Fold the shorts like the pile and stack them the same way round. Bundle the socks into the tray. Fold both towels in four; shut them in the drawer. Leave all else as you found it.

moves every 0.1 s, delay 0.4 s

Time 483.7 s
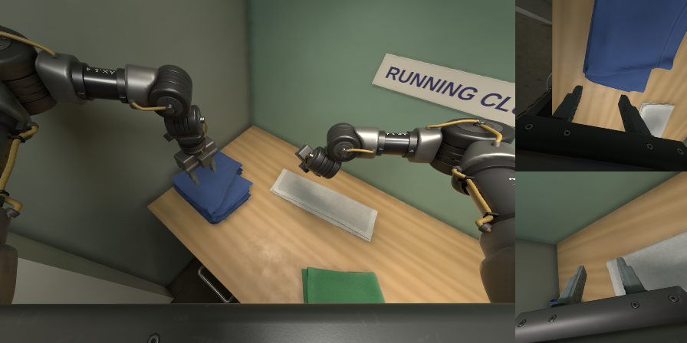C552 R545641377500571571571550450050e606570320 L455626344501600500565500576060e403534324 E500552

hold
hold
hold
L498501499
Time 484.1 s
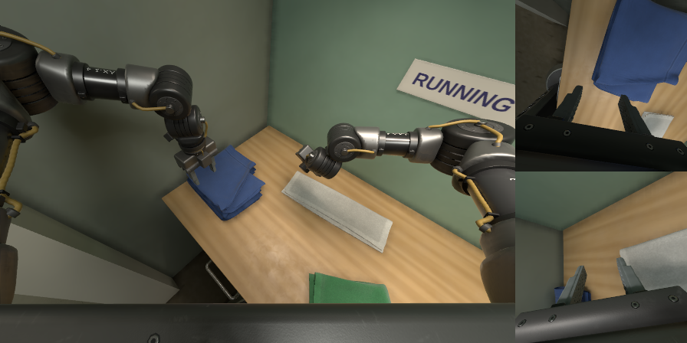C552 R546641377500571571571550450050e607570320 L456626344501600500565500576060e403534325 E500552

hold
hold
hold
hold
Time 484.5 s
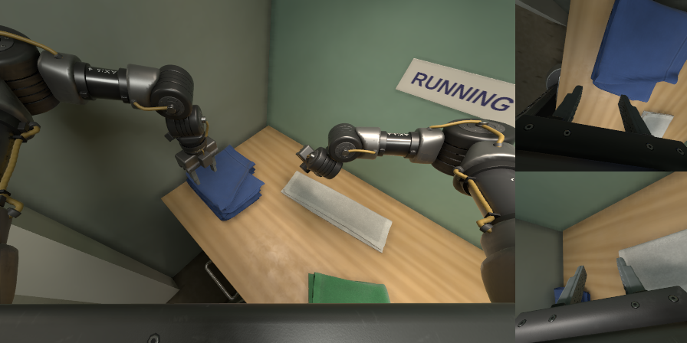C552 R546641376500571571571550450050e607570319 L456626344500600500565500576060e403534325 E500552

R500504500 L500504500
R500510500e500509500 L499511500e500510500
R500519500e500519500 L499520500e500519500
R500526500e500525500 L500526500e500525500
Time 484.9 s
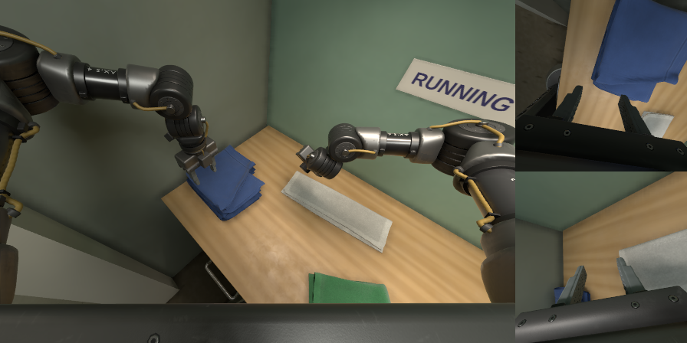C552 R546641376500571571571550450050e606570319 L456626344500600500565500576060e402534325 E500552

R500530500e500527499 L501529500e500527501
R500528500e500525499 L501527500e500525501
R500524499e500523500 L500524499e500522500
R500521500e500521500 L500521499e500521500
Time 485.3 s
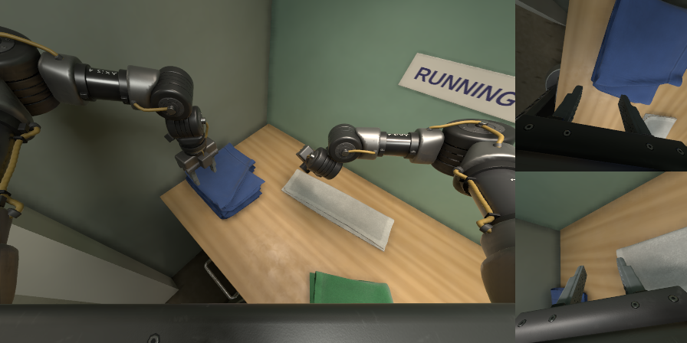C552 R546641377500571571571550450050e607570320 L456626344500600500565500576060e403535325 E500552

R500519500e500520500 L500520499e500520499
R500513500e500515501 L500514500e499515499
hold
hold
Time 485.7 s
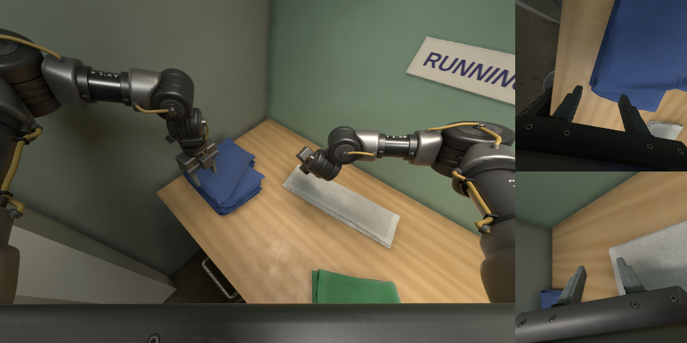C552 R546642376500571571571550450050e607571319 L456628344500600500565500576060e403535325 E500552

hold
R500502499
L500501500
hold
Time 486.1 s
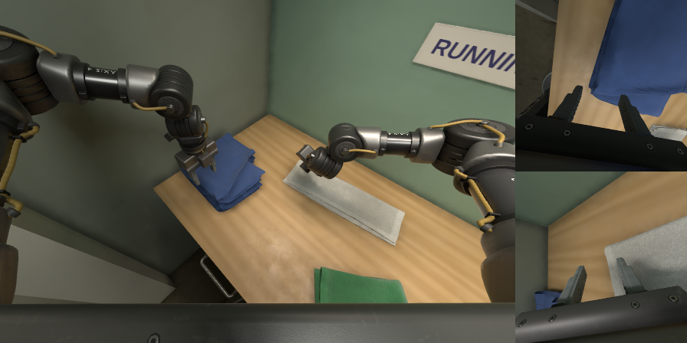C552 R546640376500571571571550450050e607570319 L456626344500600500565500576060e402534324 E500552

R499501500497500499500
R497501500493499498500
R494502500489498497500
R494504500485498497500
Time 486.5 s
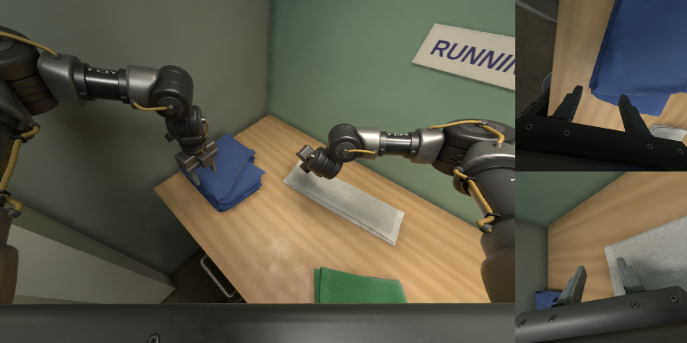C552 R546641376500571571571550450050e607570319 L456626344500600500565500576060e403534325 E500552

R494505500483498496500
R494506499482498496500
R495508499482498495500
R496509499482499495503e473488511
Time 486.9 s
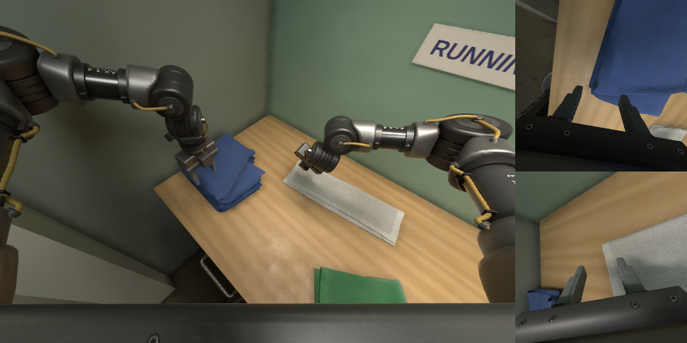C552 R544642377501580560573541445050e602567322 L456626344500600500565500576060e403534325 E500552

R496510499483498496500e469485511
R497511500483498496500e468484510
R498513499483498496500e465488509
R499514499483498496500e462494508
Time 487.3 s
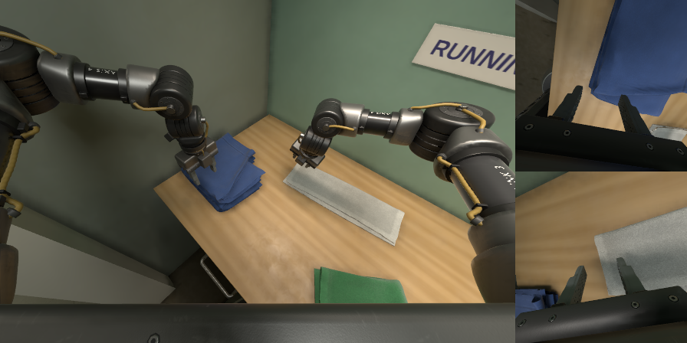C552 R542644376505592539577521439050e592563327 L456626344500600500565500576060e402534325 E500552

R499517500483498498500e461500506
R499521500483498499500e458508503
R500520500486498501500e463512502
R500518500489498501500e467514498
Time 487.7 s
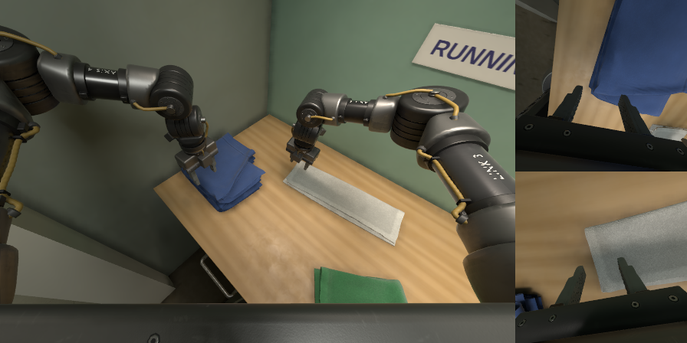C552 R541649376509598516579502439053e578559330 L456626344500600500565500576060e403535325 E500552

R501511500494499501500
hold
R501501500
hold
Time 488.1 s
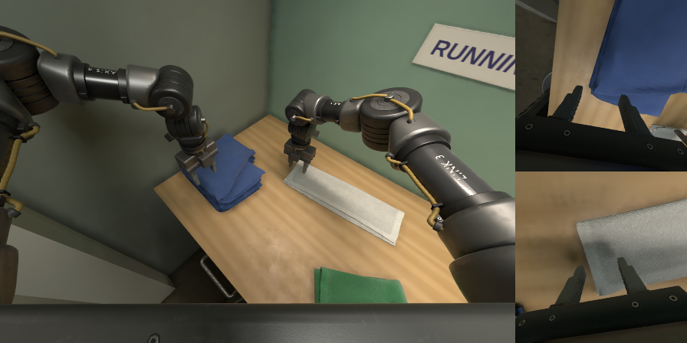C552 R541657376509600495581490442053e563563331 L456626344500600500565500576060e403535324 E500552

R500501500
R500503500
R500508500
R500512500
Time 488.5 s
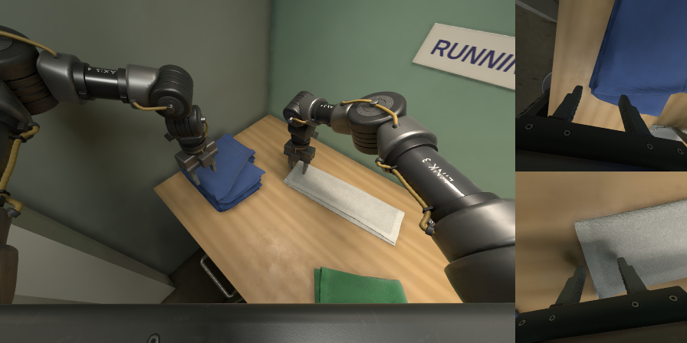C552 R541658376509599494581489442053e561564331 L456626344500600500565500576060e402534325 E500552

R500513499
R500512499
R500510500
R500507500
R500506500
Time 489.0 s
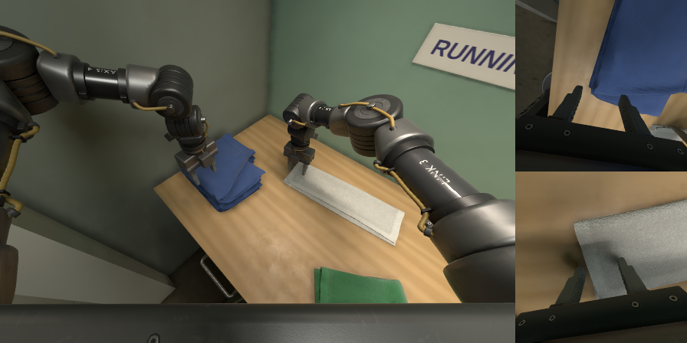C552 R541661376509599494581489442053e559566331 L456626344500600500565500576060e403534325 E500552

R500505500
hold
R500504500500500500500
hold
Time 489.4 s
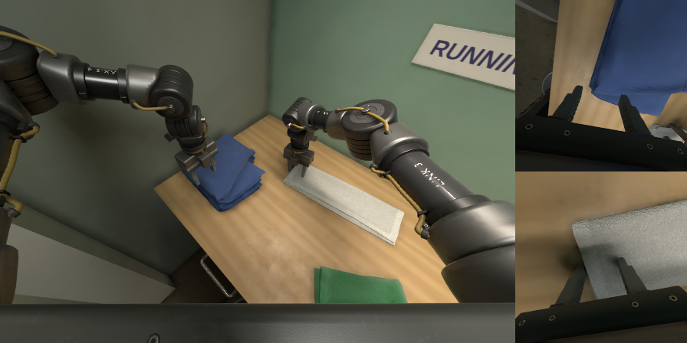C551 R541662377509599494581490442053e559568331 L456626344500600500565500576060e403534325 E500552

hold
hold
R500504500500500500495
R501504499
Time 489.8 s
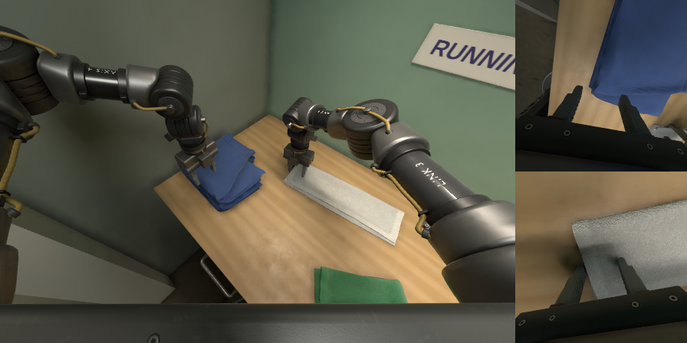C552 R541662376508599494581490442053e560567331 L456626344500600500565500576060e403534325 E500552

R502504499499500499490
R503504498
R503504498499500498494
R504504497
R503504498499500499495
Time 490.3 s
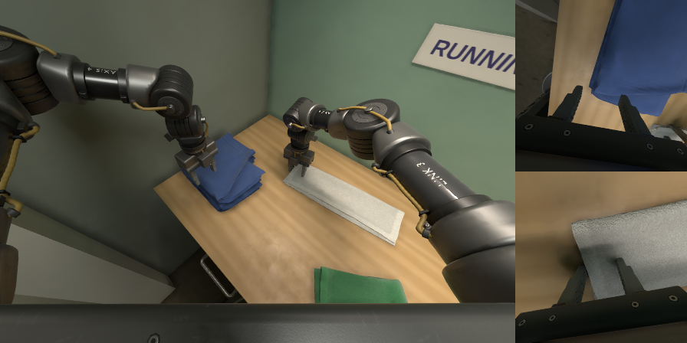C552 R542662376508599494581490442044e560567331 L456626344500600500565500576060e403534325 E500552

R504504497498500498500
R503503498498500498495
R504504497498500498500
R503504498498500498495
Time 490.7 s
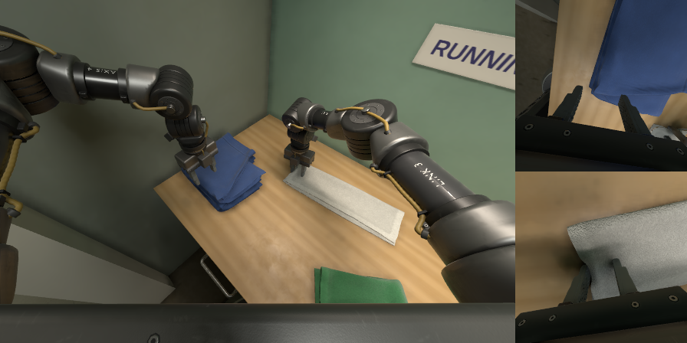C552 R543662375510599493581487442034e559567331 L456626344500600500565500576060e403534325 E500552

R504504497498500497500
R504504498498500497495
R504504497497500496500
R503503498498500497494
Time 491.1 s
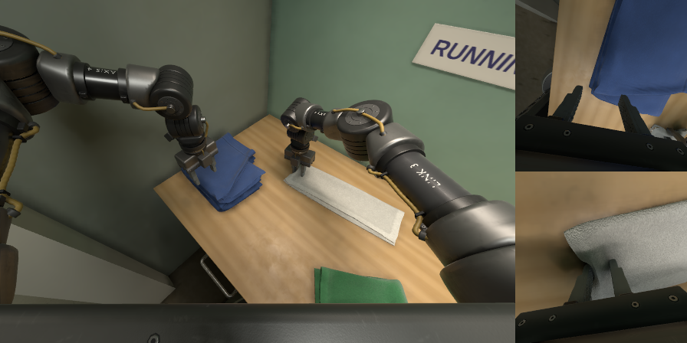C552 R544662375513599490580484443024e556568330 L456626344500600500565500576060e403534325 E500552

R504503497499500498500
R504503497499500499494
R504504497
R503504497500500500494
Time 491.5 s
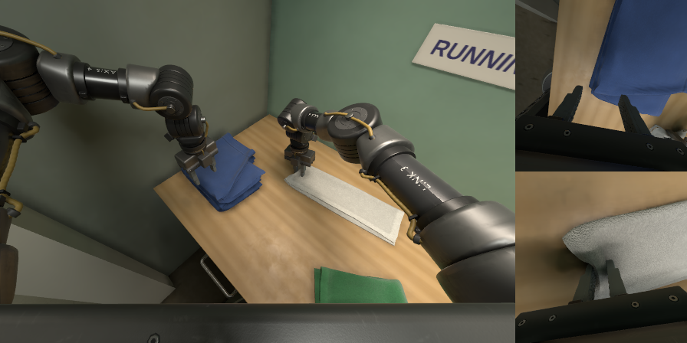C552 R544662374517598488580479443015e550570329 L456626344500600500565500576060e403534325 E500552

hold
R501505499500500500495
R500505499499500500495
hold
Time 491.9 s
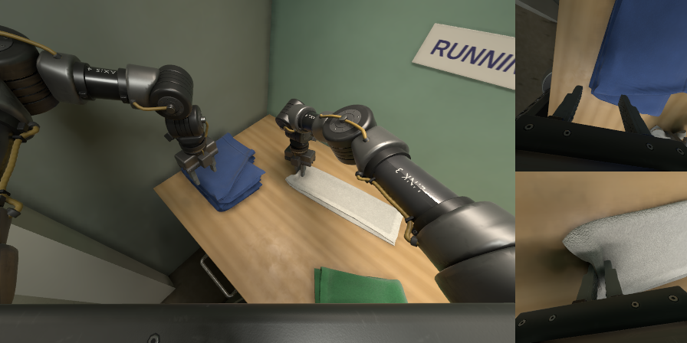C552 R545662373519597487579477444010e551569330 L456626344500600500565500576060e403534325 E500552

hold
hold
hold
R499504499
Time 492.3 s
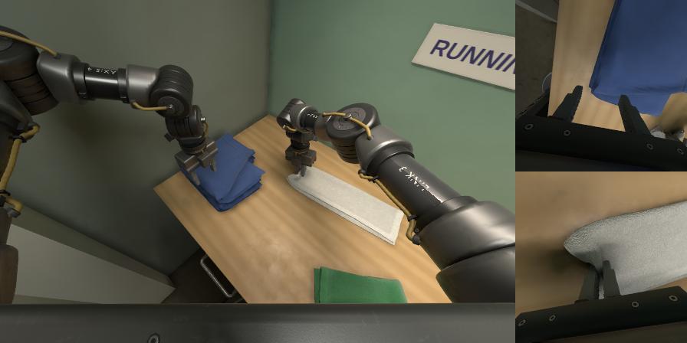C552 R546662373519597487579477443008e551569330 L456626344500600500565500576060e402534325 E500552

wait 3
R502501498501500502500
R504495497502500504500
R507486496504500506500
R509478494505500508500e559471503
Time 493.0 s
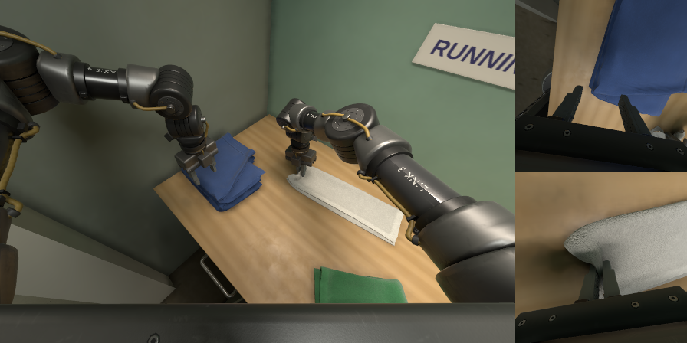C552 R546662373519597487579477443008e551569330 L456626344500600500565500576060e403534325 E500552

R511475490505500508500e559471498
R513476488504500507500
R515477487504500506500
R517479488504500506500
